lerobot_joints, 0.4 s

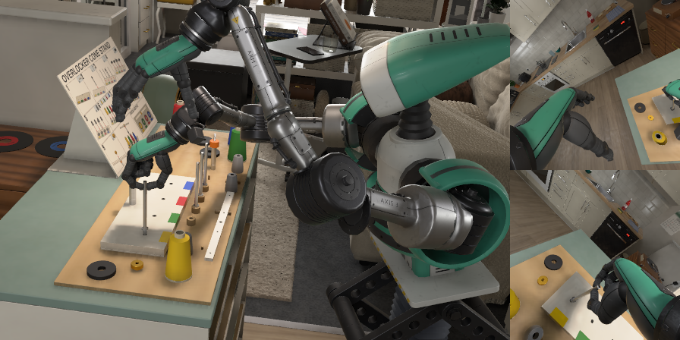R joints 86 32 -58 100 44 -93 55, 607 -88 996, 8 1 -100, 100 -2 8, 0, tips 18 36 106, 19 54 108, 7 45 63, -10 42 56, -22 42 51. L joints 117 18 -47 68 55 -113 35, 585 121 1251, 0 0 -100, -100 0 0, 96, tips 15 12 123, 21 -106 124, 4 -106 125, -13 -107 122, -28 -104 102. Torso joints 186. Base. Camera 602 1126 1627, -17 -89 -43, -99 15 8
{"right_j1.pos": 86.5, "right_j2.pos": 31.8, "right_j3.pos": -58.1, "right_j4.pos": 100.1, "right_j5.pos": 44.1, "right_j6.pos": -92.7, "right_j7.pos": 54.6, "right_grip.pos": 0, "right_thumb_x.pos": 17.8, "right_thumb_y.pos": 36.3, "right_thumb_z.pos": 106.1, "right_index_x.pos": 18.9, "right_index_y.pos": 54.2, "right_index_z.pos": 108.0, "right_middle_x.pos": 6.8, "right_middle_y.pos": 44.8, "right_middle_z.pos": 62.8, "right_ring_x.pos": -10.4, "right_ring_y.pos": 42.2, "right_ring_z.pos": 55.7, "right_little_x.pos": -22.1, "right_little_y.pos": 41.9, "right_little_z.pos": 50.5, "left_j1.pos": 117.2, "left_j2.pos": 18.2, "left_j3.pos": -46.5, "left_j4.pos": 68.3, "left_j5.pos": 55.1, "left_j6.pos": -113.0, "left_j7.pos": 34.9, "left_grip.pos": 100, "left_thumb_x.pos": 15.1, "left_thumb_y.pos": 12.0, "left_thumb_z.pos": 123.1, "left_index_x.pos": 21.1, "left_index_y.pos": -105.6, "left_index_z.pos": 124.2, "left_middle_x.pos": 4.0, "left_middle_y.pos": -106.2, "left_middle_z.pos": 125.3, "left_ring_x.pos": -12.5, "left_ring_y.pos": -106.9, "left_ring_z.pos": 121.5, "left_little_x.pos": -28.1, "left_little_y.pos": -104.4, "left_little_z.pos": 102.2, "t1.pos": 185.8, "forward.pos": 0.0, "left.pos": 0.0, "turn_left.pos": 0.0}

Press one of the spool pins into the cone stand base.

{"right_j1.pos": 84.4, "right_j2.pos": 32.3, "right_j3.pos": -58.8, "right_j4.pos": 100.6, "right_j5.pos": 42.6, "right_j6.pos": -91.1, "right_j7.pos": 55.3, "right_grip.pos": 0, "right_thumb_x.pos": 19.8, "right_thumb_y.pos": 50.8, "right_thumb_z.pos": 97.4, "right_index_x.pos": 21.8, "right_index_y.pos": 40.6, "right_index_z.pos": 99.3, "right_middle_x.pos": 6.8, "right_middle_y.pos": 44.9, "right_middle_z.pos": 62.7, "right_ring_x.pos": -10.6, "right_ring_y.pos": 42.4, "right_ring_z.pos": 55.6, "right_little_x.pos": -21.7, "right_little_y.pos": 41.9, "right_little_z.pos": 50.4, "left_j1.pos": 117.3, "left_j2.pos": 18.1, "left_j3.pos": -46.6, "left_j4.pos": 67.9, "left_j5.pos": 55.0, "left_j6.pos": -112.9, "left_j7.pos": 34.7, "left_grip.pos": 100, "left_thumb_x.pos": 15.1, "left_thumb_y.pos": 12.0, "left_thumb_z.pos": 123.1, "left_index_x.pos": 21.1, "left_index_y.pos": -105.6, "left_index_z.pos": 124.2, "left_middle_x.pos": 4.0, "left_middle_y.pos": -106.2, "left_middle_z.pos": 125.3, "left_ring_x.pos": -12.5, "left_ring_y.pos": -106.9, "left_ring_z.pos": 121.5, "left_little_x.pos": -28.1, "left_little_y.pos": -104.4, "left_little_z.pos": 102.2, "t1.pos": 185.7, "forward.pos": -0.1, "left.pos": 0.0, "turn_left.pos": 0.0}
